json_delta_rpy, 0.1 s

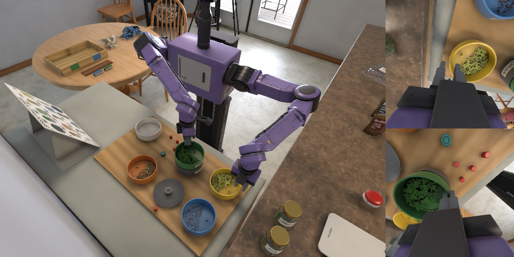R 413 165 104, 0 0 -100, -70 -71 0, 4. L 460 460 89, 0 1 -100, 0 -100 -1, 24. Base. Camera 930 533 878, -57 -38 -73, -57 82 2

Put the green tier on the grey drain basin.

{"right": {"position": {"x": -0.4, "y": -0.1, "z": -1.3}, "grip": 0.00}}
